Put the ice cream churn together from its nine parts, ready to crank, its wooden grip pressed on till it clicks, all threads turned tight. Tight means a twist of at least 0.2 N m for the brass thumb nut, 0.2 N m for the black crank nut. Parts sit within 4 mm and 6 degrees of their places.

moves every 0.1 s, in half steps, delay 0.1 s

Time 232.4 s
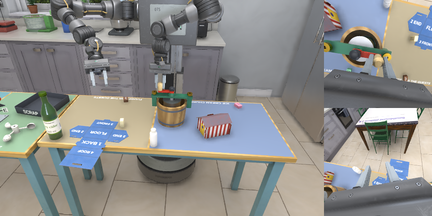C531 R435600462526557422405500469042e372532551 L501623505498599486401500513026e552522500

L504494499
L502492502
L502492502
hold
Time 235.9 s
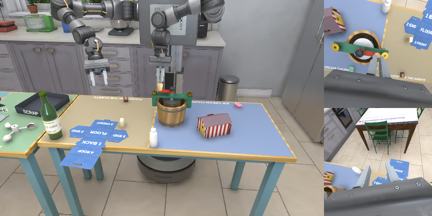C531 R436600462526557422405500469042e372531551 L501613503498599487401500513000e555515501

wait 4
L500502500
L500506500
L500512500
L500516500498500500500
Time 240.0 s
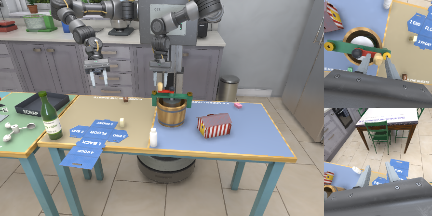C531 R436600462526557422405500469042e372531551 L502621505499599486401500513041e553521500

hold
hold
L500500502
L500500502500500500460
hold
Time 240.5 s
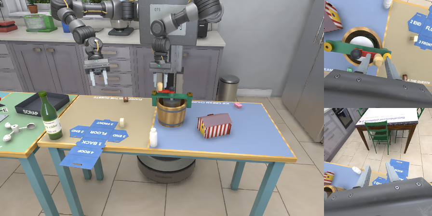C531 R436600462526557422405500469042e372531551 L502622505499599486401500513041e552521500

hold
hold
hold
hold
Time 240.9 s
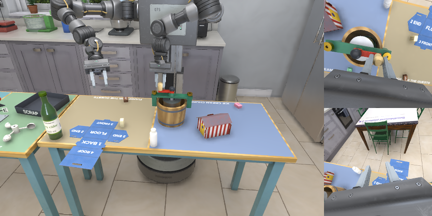C531 R436600462526557422405500469042e372531551 L502622505499599486401500513026e552521500

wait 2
L500496500
L500494500
L500492500
L502494500
hold
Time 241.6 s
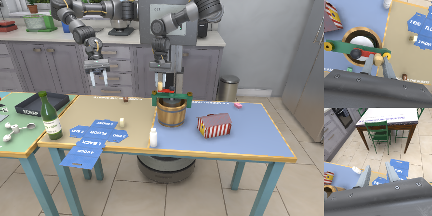C531 R436600462526557422405500469042e372531551 L502621505498599486401500513026e553521500

hold
L500498500
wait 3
L500500500500498500500
hold
L502502498500496500500
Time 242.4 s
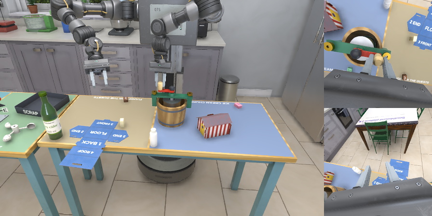C531 R436600462526557422405500469042e372531551 L502621505498599486401500512026e553521500

L502504498500494500500
L502504498500494500500
L500502498500496500500
hold
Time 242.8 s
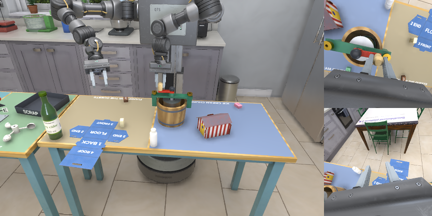C531 R436600462526557422405500469042e372531551 L502622504498599487400500508026e553522500

hold
hold
L500500500500500500512
hold
hold
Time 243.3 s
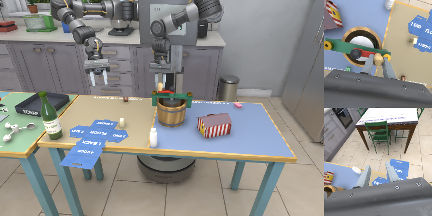C531 R436600462526557422405500469042e372531551 L501622504499599487400500508029e553522500

hold
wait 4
L502492502
R500500500500500500540 L502480502
R500500500500500500540 L500460502
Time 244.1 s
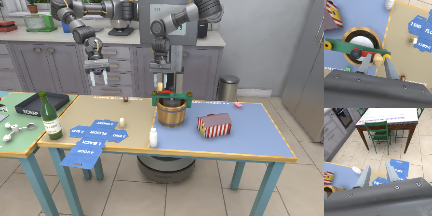C531 R436600462526557422405500469042e372531551 L502621505499599487400500509038e553521500

R500500502500500500540 L500442502
R500498502500500500540 L507430495496500501500e512440514
R500498502500500500540 L516428483494502501500
R502498500500500500534 L527434465490506504500
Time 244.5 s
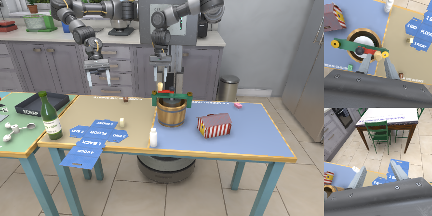C531 R435600462526557422405500469081e372531551 L502609504498599485400500509038e556510502

L539446449485510504500
L554462429479512507500
L564474415475514508500
R500500500 L570482406473516508500
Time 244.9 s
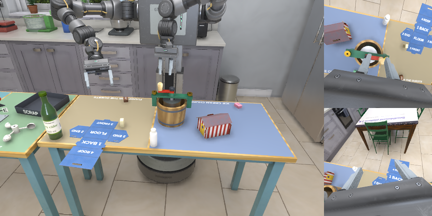C531 R436600462526557422405500469106e372531551 L511599493493596474401497516038e571504502

L570486404471516509540
L572490404471516509540e609514499
L570494406471516511540e610526503
L570496406471516511540e617534508
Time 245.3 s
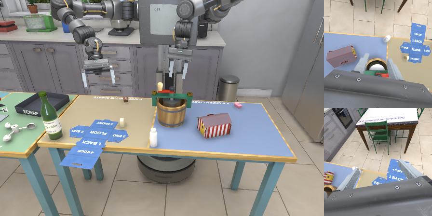C531 R435600462526557422405500469110e372531551 L526596471482588455404495529072e593507501

L570500406471516511537
L570500404471516511500
L572504406471516509500
L570506406471516509500
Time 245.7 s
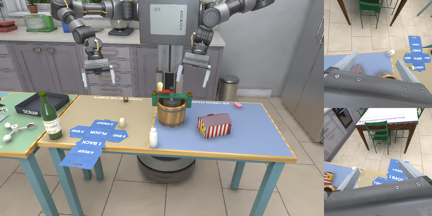C531 R436600462526557422405500469110e372531551 L539596454472578443408495539109e616517505

L569510408471516511500e590564532
L565514413471516511500
L557514424473514508500
L542512445481510507500
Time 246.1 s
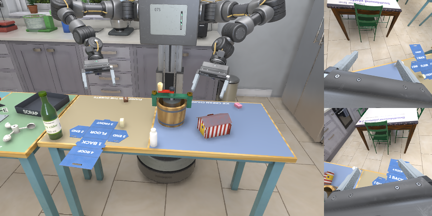C531 R436600462526557422405500469110e372531551 L553599436462564433413499549109e631530511

L523508466489508506500
L508502485494504503500
L501500494
L498498500498500500500
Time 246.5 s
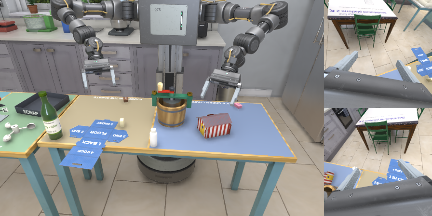C531 R436600462526557422405500469110e372531551 L558600430457558430415500553109e634533512

L498500500
hold
hold
hold
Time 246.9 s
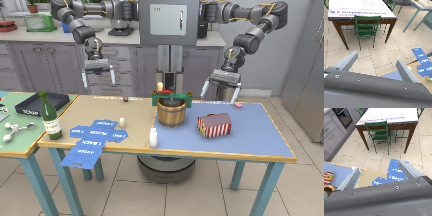C531 R436600462526557422405500469110e372531551 L557600430457557430415500553109e634534512

hold
hold
hold
hold
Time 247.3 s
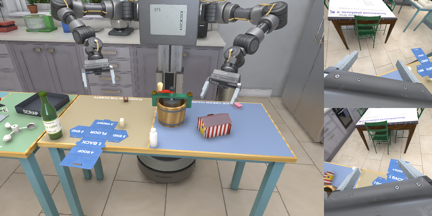C531 R436600462526557422405500469110e372531551 L557600430457557430415500553109e634534512

hold
hold
hold
hold
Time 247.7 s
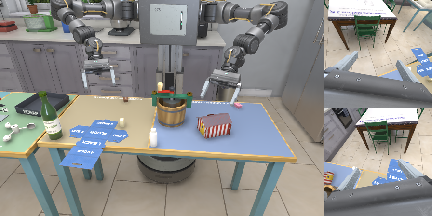C531 R436600462526557422405500469110e372531551 L557600430457557430415500553109e634534512

done
